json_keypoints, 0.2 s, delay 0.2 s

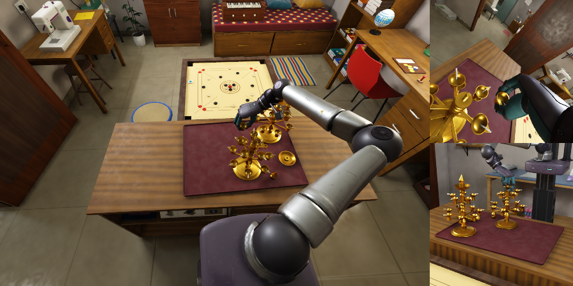R 563 -41 1051, 1 7 -100, 4 100 7, 11, tips 15 34 124, 23 61 125, 7 60 125, -10 43 56, -22 42 51. Base. Head -6 54. Camera 16 145 1717, 58 -6 -81, -10 -100 0
{"arm": {"points": [562.1, -49.4, 1170.3, 562.6, -56.3, 1049.5, 563.9, -25.0, 1051.8], "thumb": [15.1, 34.0, 123.8], "index": [23.5, 61.4, 125.0], "middle": [6.6, 59.6, 125.0], "ring": [-10.0, 42.6, 55.8], "little": [-21.9, 41.6, 50.7]}, "base": [0.0, 0.0, 0.000], "head": [-0.099, 0.951]}

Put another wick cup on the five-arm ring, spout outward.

{"arm": {"points": [518.2, -149.2, 1180.0, 517.4, -150.9, 1059.6, 523.8, -132.0, 1061.0], "thumb": [16.0, 43.6, 121.0], "index": [22.5, 55.6, 123.3], "middle": [6.3, 54.8, 123.0], "ring": [-10.5, 42.1, 55.9], "little": [-21.5, 41.6, 50.7]}, "head": [-0.099, 0.950]}
